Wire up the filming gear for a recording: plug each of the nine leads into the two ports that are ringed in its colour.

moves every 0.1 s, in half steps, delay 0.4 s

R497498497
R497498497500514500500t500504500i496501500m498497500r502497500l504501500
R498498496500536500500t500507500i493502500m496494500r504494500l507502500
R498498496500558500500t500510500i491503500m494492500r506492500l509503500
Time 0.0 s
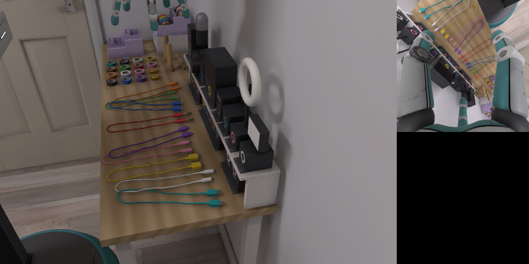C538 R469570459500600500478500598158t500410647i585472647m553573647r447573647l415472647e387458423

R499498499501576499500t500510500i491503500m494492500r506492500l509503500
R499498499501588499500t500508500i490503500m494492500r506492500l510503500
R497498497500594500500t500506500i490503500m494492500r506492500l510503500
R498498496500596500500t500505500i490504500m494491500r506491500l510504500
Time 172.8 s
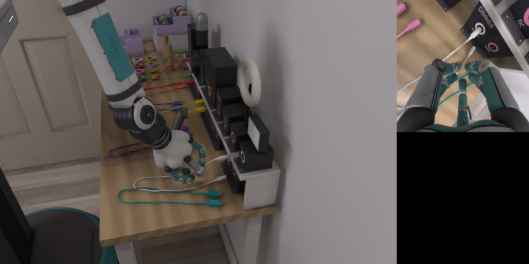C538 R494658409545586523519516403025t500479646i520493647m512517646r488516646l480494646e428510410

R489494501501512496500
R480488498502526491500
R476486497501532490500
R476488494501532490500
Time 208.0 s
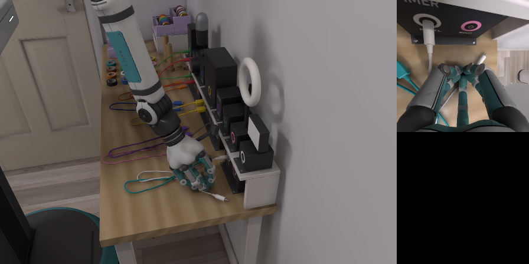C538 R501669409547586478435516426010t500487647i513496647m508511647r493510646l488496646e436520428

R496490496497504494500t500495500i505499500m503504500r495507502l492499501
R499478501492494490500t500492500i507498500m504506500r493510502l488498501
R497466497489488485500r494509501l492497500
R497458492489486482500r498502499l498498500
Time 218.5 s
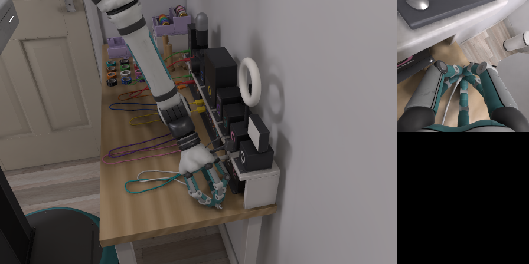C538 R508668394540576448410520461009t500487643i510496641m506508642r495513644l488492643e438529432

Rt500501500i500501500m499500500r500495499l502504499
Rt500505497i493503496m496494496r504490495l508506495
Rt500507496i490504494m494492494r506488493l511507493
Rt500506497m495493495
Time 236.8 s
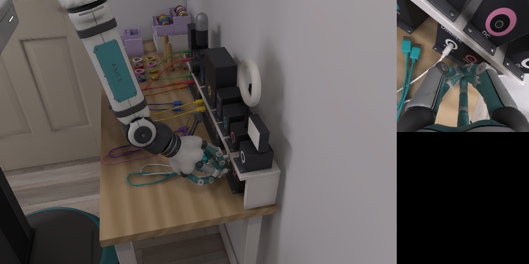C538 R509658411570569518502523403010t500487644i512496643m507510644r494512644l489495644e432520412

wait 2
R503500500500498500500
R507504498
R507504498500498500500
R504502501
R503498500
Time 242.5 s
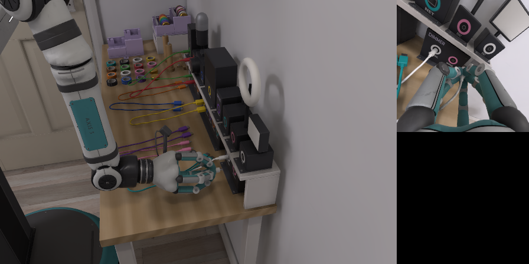C538 R505648401595521521514530406005t500489643i509497643m506507643r495509644l489496644e428535398

R534484504500500497500
R526492507
R512496505
hold
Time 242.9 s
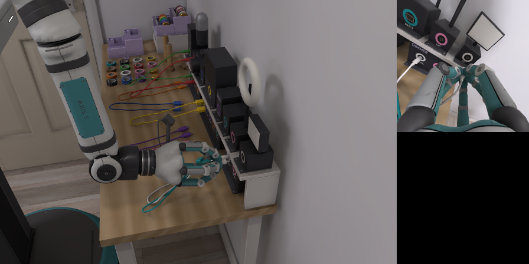C538 R510638397595521522514530406005t500489644i510497643m506507643r495509644l489496644e426527397

hold
hold
hold
hold
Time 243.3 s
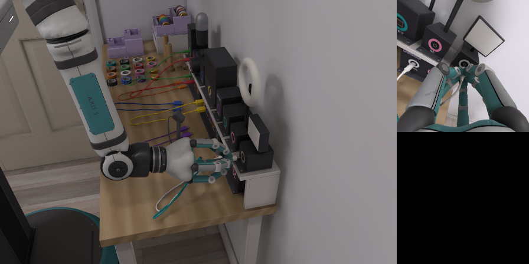C538 R514637397596520521515530406005t500489644i510497643m506507643r495509644l489496644e427527399

hold
hold
R503498503
R509498502
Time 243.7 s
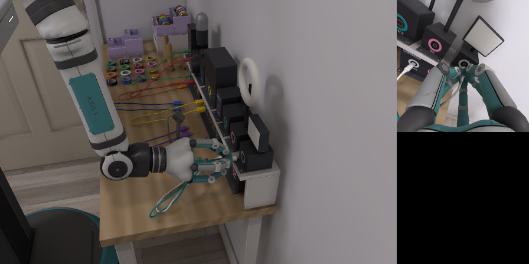C538 R514637397596520521515530406005t500489644i510497643m506507643r495509644l489496644e427527399

R509498502
hold
R503496503
R503496503
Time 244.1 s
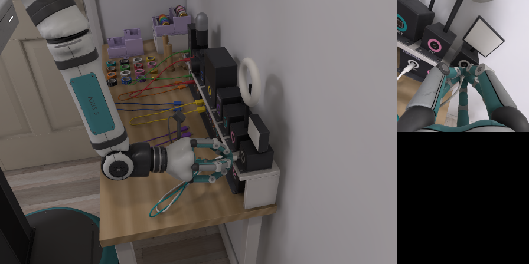C538 R515637398596520521515530406005t500489644i510497643m506507643r495509644l489496644e428527399

R506498503
R509498502t500521485i472509476m483477477r517475475l530510475
R509498502t500523482i469510471m480475472r519472470l533511470
R510498504t500526479i466511466m479472467r521469465l536512465
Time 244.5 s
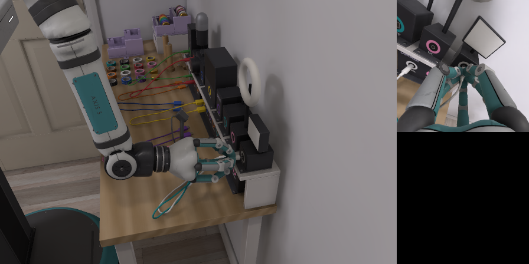C538 R516637398596520521515530406005t500489644i510497643m506507643r495509644l489496644e428528400

R513496504t500527477i465512464m478471464r522468463l537512462
R516496503t500527478m478471465l537512463
R517498505
R516498503
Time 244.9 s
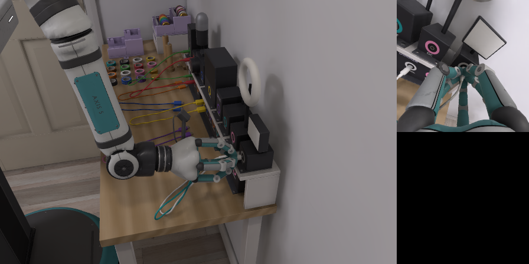C538 R517637398596520521515530406005t500489644i509497643m506507643r495509643l489496644e428528400

hold
hold
R506496503t500514490i480507485m487483485r513481484l522507484
R497496500t500499500i499500500m500499500r500499500l501500500
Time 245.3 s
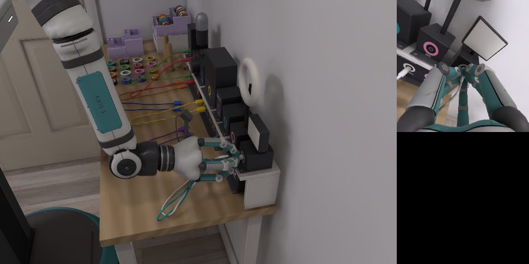C538 R519637398596520521515530406005t500489643i509497642m506507643r495509643l489496644e429528401

R497496500i500499500m501500500r499500500l499500500
R497496500499500501500i499500499m500499499r500499499l501500499
R493496499499500504500i499500499m500499499r501499499l501501499
R487494499499500507500t500501499i500500499m500500499r501499499l501500499
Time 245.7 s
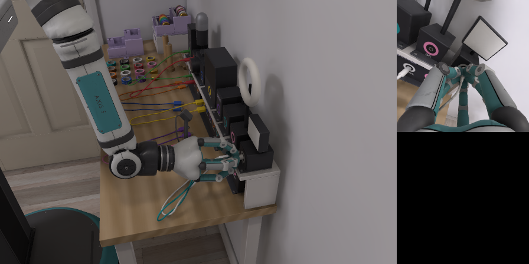C538 R518637398596520521515530406006t500488644i510497643m507508643r494510644l488496644e429528401

R476486497498500514500t500497499i503499499m502503499r499502499l498499499
R467476495494500522500t500498500i503499500m501502500l499500499
R461466492493500529500t500497501i503499501m502503501r497503500l497499500
R457464494493500532500t500498502i503499502m502503502r497503502l497499501
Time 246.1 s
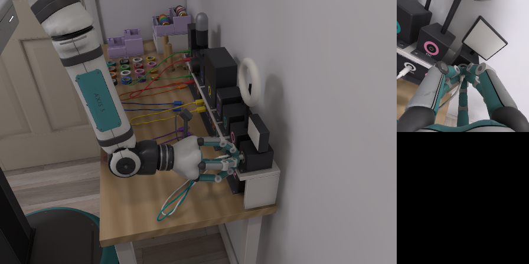C538 R518637398595523521514530406010t500487644i511496643m508509644r493512645l486496645e428526401

R445482504494500527500t500496502i504499502m502504502r497503502l496499502
R433504520494500522500t500496502i504499502m502504502r498502502
R428516541495500520500i504499502r498502501
R430522560496500523500t500498501
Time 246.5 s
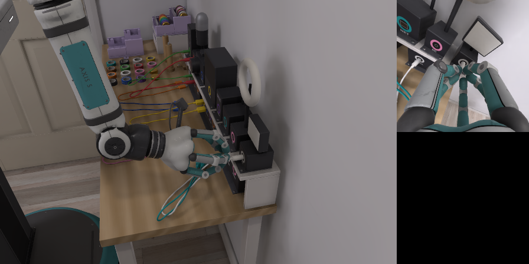C538 R511632397590540520509528404015t500484644i514495643m509512644r491514644l484495644e425514401

R436526577494500524500m501502501r499501501
R445528588494502524500
R448530591496502526500l499500501
R451530590496500526500
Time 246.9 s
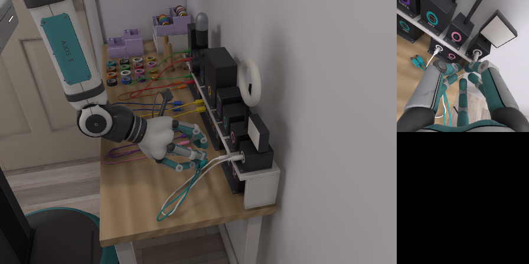C538 R494635405580558517503525403024t500480646i519494646m512516646r488517646l481494646e421500406

R452532589494500524500
R454536587494500524500i501500500
R461544576496500523500
R472550561498502520500
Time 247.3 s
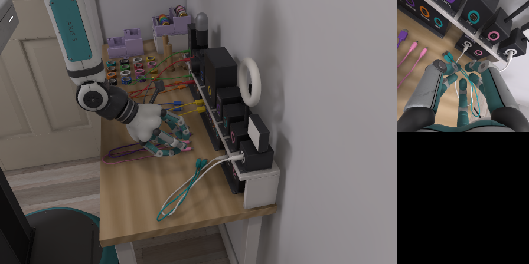C538 R484641422569571514498522402025t500480647i519494646m512517646r488517647l480494647e423497416

R482548543498502517500
R490538529498500511500
R495520514
R497504503500500503500
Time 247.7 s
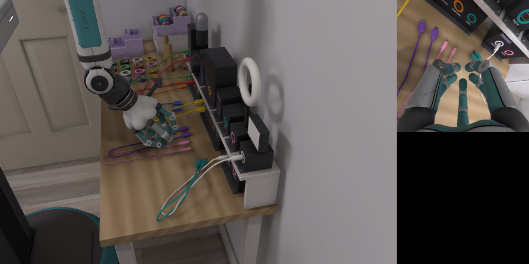C538 R474652441554583511493517402026t500480647i520494646m512517646r488517647l480494647e428499435

hold
hold
hold
R513506504500498500500
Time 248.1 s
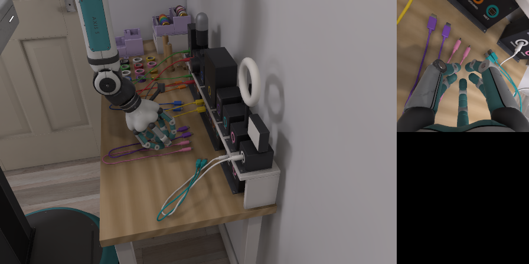C538 R472658445549587510492515401026t500480647i520494646m512517646r488517647l480494647e431502439

R527514508500494500500
R539520511500494500500
R542522511501494499500
R536524511500494497500
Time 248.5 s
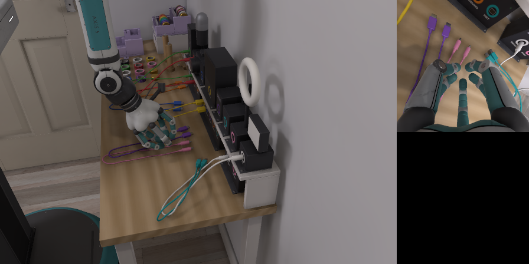C538 R473658445549587510493515401026t500480647i520494646m512517646r488517647l480494647e431503439

R527526508499494499500
R517524505
R510520501
R503514500
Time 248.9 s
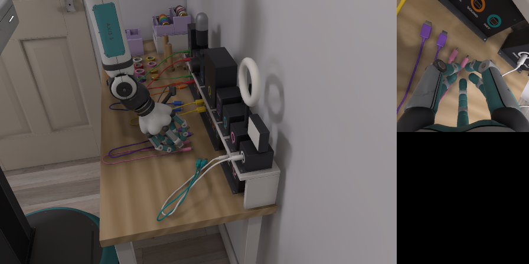C538 R481663448549586512497516401026t500480647i520494646m512517646r488517647l480494647e433508440

R499508499t500501500i499500500m499499500r501499500l502500500
R499506499t500503499i497501499m498497499r501497499l503501499
R499506499t500505497i494502497m496495497r502495497l505502497
Rt500505498i493502497m496494497r503494498l505503498
